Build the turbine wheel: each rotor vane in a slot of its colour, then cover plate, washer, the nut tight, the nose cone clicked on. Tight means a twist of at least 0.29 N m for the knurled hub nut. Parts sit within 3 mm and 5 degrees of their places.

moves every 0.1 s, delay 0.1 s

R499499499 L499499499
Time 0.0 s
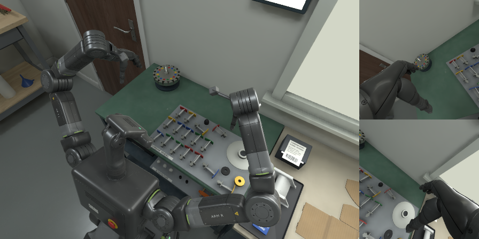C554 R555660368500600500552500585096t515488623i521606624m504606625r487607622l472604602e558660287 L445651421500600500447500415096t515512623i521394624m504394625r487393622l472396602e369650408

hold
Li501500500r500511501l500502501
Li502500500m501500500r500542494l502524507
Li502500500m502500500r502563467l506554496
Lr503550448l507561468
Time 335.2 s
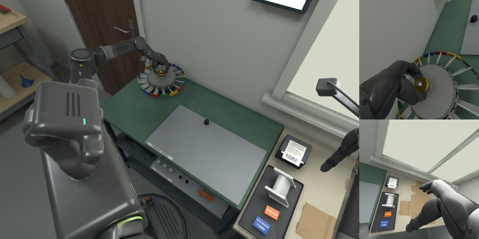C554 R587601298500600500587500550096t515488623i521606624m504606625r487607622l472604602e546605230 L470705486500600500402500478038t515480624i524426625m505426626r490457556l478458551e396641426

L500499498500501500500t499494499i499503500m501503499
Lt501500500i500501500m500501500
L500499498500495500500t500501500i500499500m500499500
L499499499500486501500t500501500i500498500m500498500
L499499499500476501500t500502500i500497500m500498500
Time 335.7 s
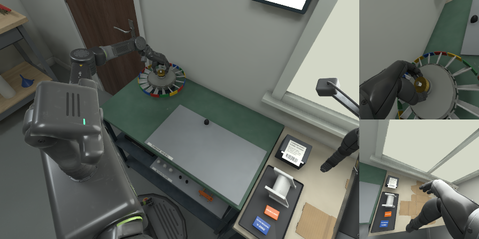C554 R587601298500600500587500550096t515488623i521606624m504606625r487607622l472604602e546605230 L470705486500600500403500476041t515482624i524426626m505425626r490457556l478458551e395641426

L500498499500470500500t500503500i500497500m500497500
L500498498501467499500t500505500i500495500m500496500r500501504l501501503
L500498498501466500500i500497500m501496500l500501503
L501498499500466500500r500502507l501502506
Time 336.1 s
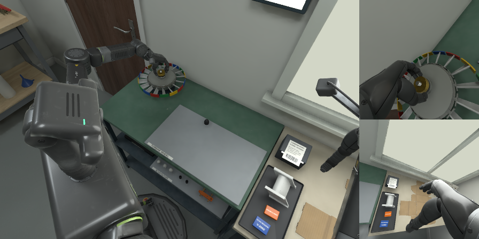C554 R587601298500600500587500550096t515488623i521606624m504606625r487607622l472604602e546605230 L469705486500600500420500440048t515485624i524422626m505422626r490458557l478459551e390640425

L501498500500466500500
L501498500500461500500r500500504l500500503
L501498499501455500500t500499500i499501500m500501500r500500504l500500503
L501498499501460500500t500494500i499505500m500506500
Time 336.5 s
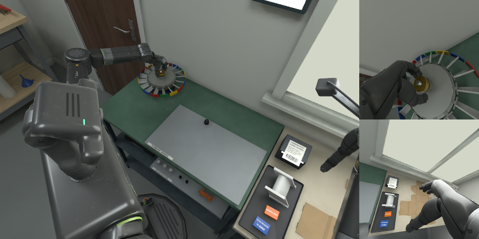C554 R587601298500600500587500550096t515488623i521606624m504606625r487607622l472604602e546605230 L470705486500600499461499408052t515487624i524420626m506419626r490459563l478461557e392640426

L500498499501472500500
L500499499500485500500i500505500m500506500
L500499499t500496500i500504500m500501500
Lt500498500i500502500m500502499r500500499
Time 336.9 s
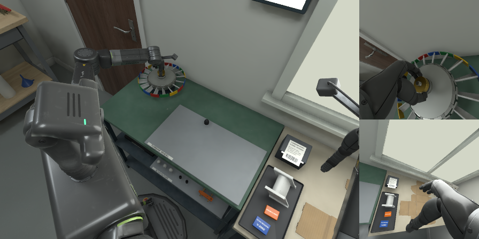C554 R587602298500600500587500550096t515488623i521606624m504606625r487607622l472604602e546605230 L470705486500600500503500400042t515482624i523425626m506424626r490460566l478461559e400641427

L499499498500500501500t501491498i500504499m500506498r500500498l501500498
Lt501485497i499508498m500509497r500500497
L499498498500502500500r500500497l501499497
L499498499500504500500t501489498i499506499m500507498r500500497
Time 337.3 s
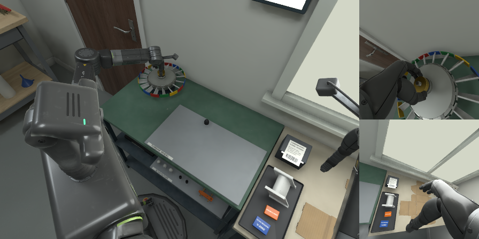C554 R587601298500600500587500550096t515488623i521606624m504606625r487607622l472604602e546605230 L470705486500600500504500400039t515479624i524426625m506425625r490460565l479461558e400641428

L499498499500505500500t500490498r500500497l501500498
L499498498500504500500r500500497l500500498
Lt499488498l500500498
Lt499486497i500508499m500508498r500499497l500500498
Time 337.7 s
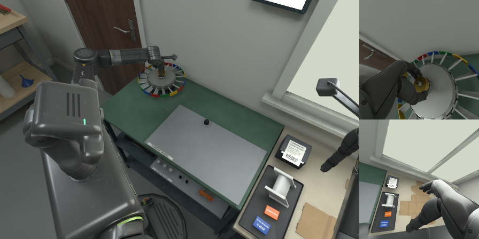C554 R587601298500600500587500550096t515488623i521606624m504606625r487607622l472604602e546605230 L470705486500600500498500400039t516480624i523426625m506426625r490460561l479460555e399641427

Lt498484497m500509498l500499498
Lr500499497l500499498
L500498499500504500500t499474493i498514497m499514496r500499498
L500498499500510500500t500468489i498518495m499517494l500499499
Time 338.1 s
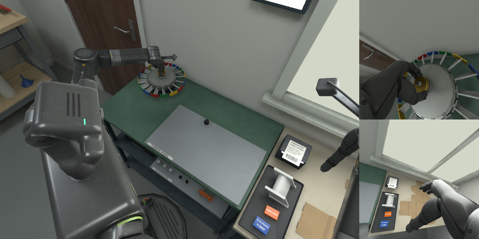C554 R587601298500600500587500550096t515488623i521606624m504606625r487607622l472604602e546605230 L470705486500600500498500400038t517479624i524426625m506426625r490459558l478459552e399641427

L499498499500514499500t500465488i498520495m500520494r500499499
L499498498500515499500r500499499
L499498498501514500500t500464487l500500499
L500498498501514500500
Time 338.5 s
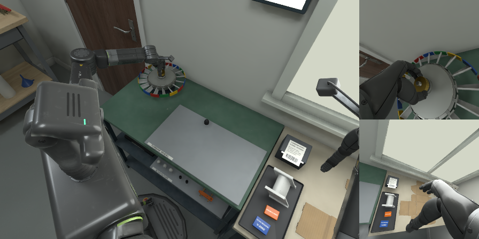C554 R587601298500600500587500550096t515488623i521606624m504606625r487607622l472604602e546605230 L470705486500600500481500402037t517479624i524427625m506427625r490458557l478458551e395641426

L500498498500515500500
L500498498500515500500
L500498498500513500500t495465487
L501498498500509499500
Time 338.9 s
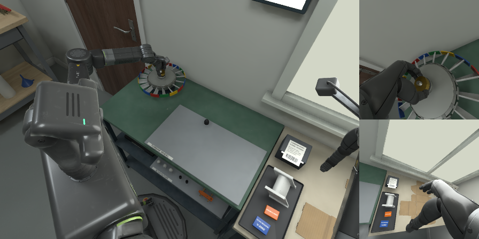C554 R587601299500600500587500550096t515488623i521606624m504606625r487607622l472604602e546605230 L469705486500600500462500408036t522479624i523426626m506428626r490457556l478458551e392640425

L501498497500507499500t490465487m500517494
L500498498500498500500
Lt488465487i499521494
Lt487464487
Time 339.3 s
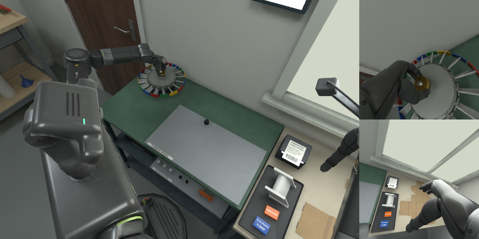C554 R587601298500600500587500550096t515488623i521606624m504606625r487607622l472604602e546605230 L469705486500600500457500410036t523478624i523426626m505428625r490457556l478458551e392640425

hold
hold
L500498498500503500500t492479495i500511498m501509497
Lt499498500i500501500m500501500
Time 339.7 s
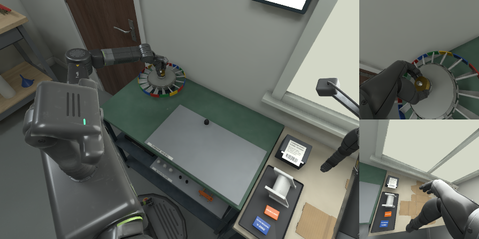C554 R587601298500600500587500550096t515488623i521606624m504606625r487607622l472604602e546605230 L469705486500600500459500409036t522479624i523427625m505428626r490457556l478458551e392640425

Lt500501500i500499500m500499500
L500498498500501500500t500501500i500499500m500499500
Lt499502500i500498500m500498500
Lt499502500i500498500m500498500
Lt497508499i500492499m501493499r500502502l500501501
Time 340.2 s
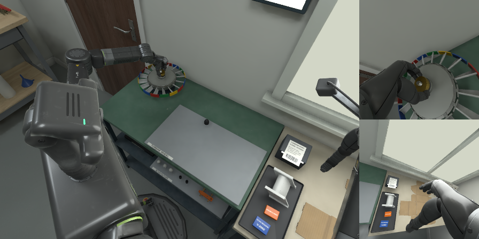C554 R587601298500600500587500550096t515488623i521606624m504606625r487607622l472604602e546605230 L470705486500600500458500409042t523482625i523423626m505425626r490457556l478458551e392640425

L499499499t495509500i500491500m501490499r500502506l501502505
Lt495506500i500495500m501494500r500500505l501501504
Lt496502500i501500500r500500503l501502504
Lt497500500r500500502l500501504
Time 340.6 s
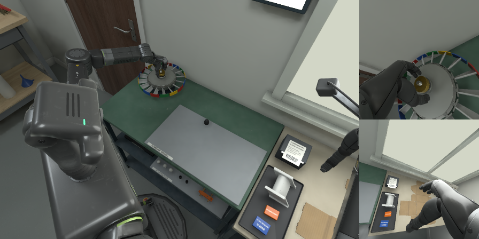C554 R587601298500600500587500550096t515488623i521606624m504606625r487607622l472604602e546605230 L469705486500600500458500409058t517490624i523416626m506416625r490459561l478460555e392640425

L499499500r500500502l500501504
Lr500500502
Lr500500502
Lr500500502
hold
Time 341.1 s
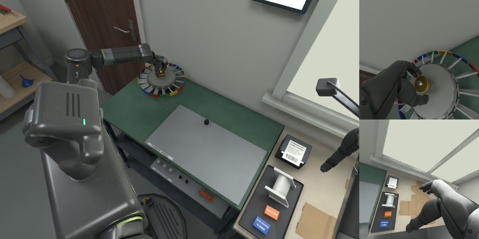C554 R587601298500600500587500550096t515488623i521606624m504606625r487607622l472604602e546605230 L469705486500600500458500409058t515490624i524417625m506417626r490459564l478461559e392640425

L500496499r500501501
L500493499r500501501
L500489498
L499485498
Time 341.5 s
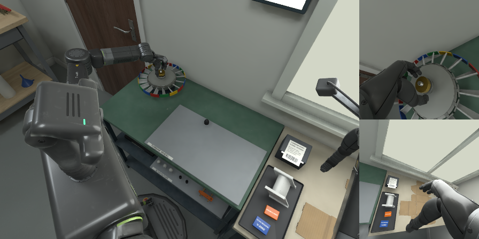C554 R587601298500600500587500550096t515488623i521606624m504606625r487607622l472604602e546605230 L469704486500600500458500409057t515490624i524417625m506417626r490460566l478461559e392640425

L499482499
L500481499
L500483499
L500487499
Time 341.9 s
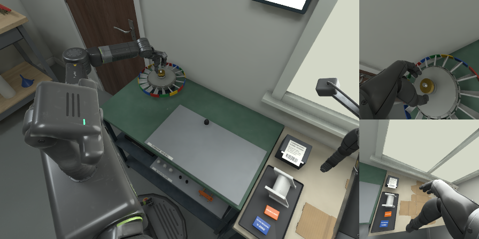C554 R587601298500600500587500550096t515488623i521606624m504606625r487607622l472604602e546605230 L469697486500600500458500409057t515490624i524417625m506417626r490460566l478461559e391639425

L500492499
hold
L500498498
hold
hold
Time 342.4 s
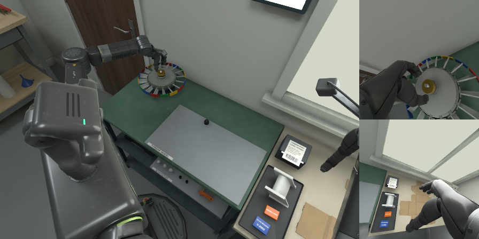C554 R587601298500600500587500550096t515488623i521606624m504606625r487607622l472604602e546605230 L469695486500600500458500409057t515490624i524417625m506417626r490460566l478461559e390639425

hold
L502499497t500497500i500503500m500503500
L505499494t500495500i500505500m500505500
L512499485i500505500m500506500
L521499475501499500500t500496500i500505500m500506499
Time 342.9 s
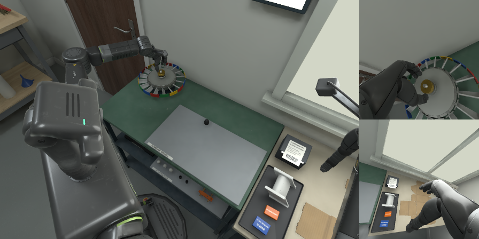C554 R587601298500600500587500550096t515488623i521606624m504606625r487607622l472604602e546605230 L470695485500600500458500409051t515486624i524421625m506421626r490460566l478461559e391639425

L531501463t500496500i500504500
L539504454t500496500m500502500
L542509451t500495500i499503500m500503500e529505507
L544513449500499500500t500499500i500501500m500501500e535505507
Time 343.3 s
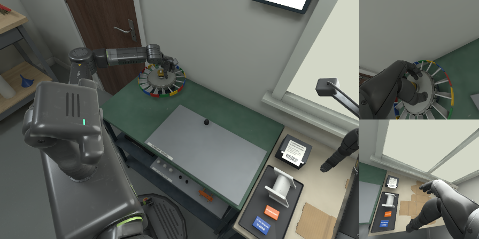C554 R587601298500600500587500550096t515488623i521606624m504606625r487607622l472604602e546605230 L484696469500600501458501409041t515482624i524425625m506425625r490460566l478461559e396640427

L543515449e540506506
L543516449m500499500
L542518450
L543520449499499500500
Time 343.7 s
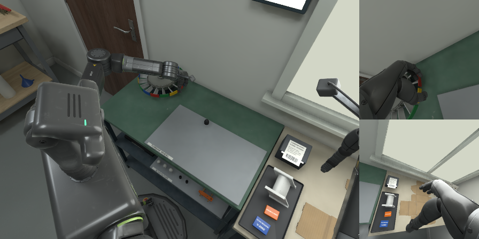C554 R587602298500600500587500550096t515488623i521606624m504606625r487607622l472604602e546605230 L503703448500600501459501409040t515481624i524426625m506426625r490460566l478461559e412643429

L542520450
L542520450500499500500e555515489
L541518452e553514485
L538516455e550514482
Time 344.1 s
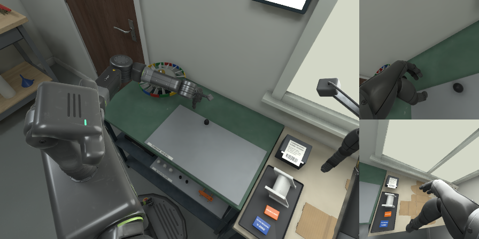C554 R587601298500600500587500550096t515488623i521606624m504606625r487607622l472604602e546605230 L522712427499600500461500408040t515481624i524426625m506426625r490460566l478461559e434650427

L529515464e539513483
L519513475e526510487
L510508487500499499500
L503505495
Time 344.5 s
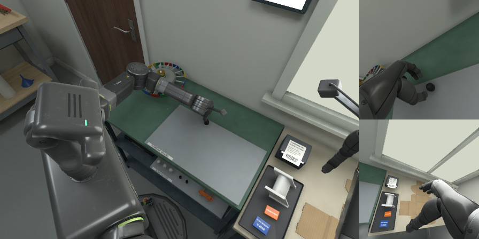C554 R587602298500600500587500550096t515488623i521606624m504606625r487607622l472604602e546605230 L534719414499600500461500408040t515481624i524426625m506426625r490460566l478461559e451655420

hold
hold
hold
hold
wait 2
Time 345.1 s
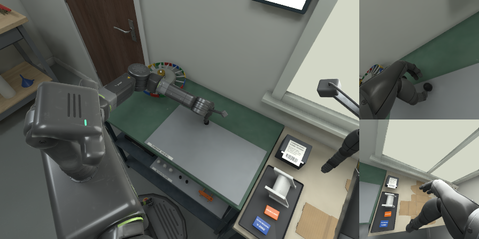C554 R587602298500600500587500550096t515488623i521606624m504606625r487607622l472604602e546605230 L534720413500600500462500408040t515481624i524426625m506426625r490460566l478461559e452656419

L499499501
hold
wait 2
L499506500
L498513501
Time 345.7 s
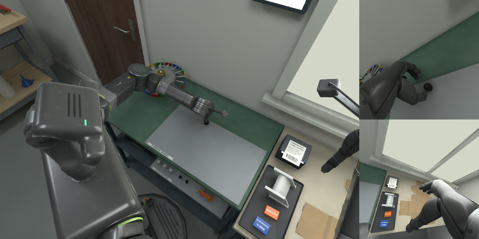C554 R587602298500600500587500550096t515488623i521606624m504606625r487607622l472604602e546605230 L534720413500600500462500408040t515481624i524426625m506426625r490460566l478461559e452656420

L498519501
L499520500
L499516499
L499509500t500497500i500503500m500502500
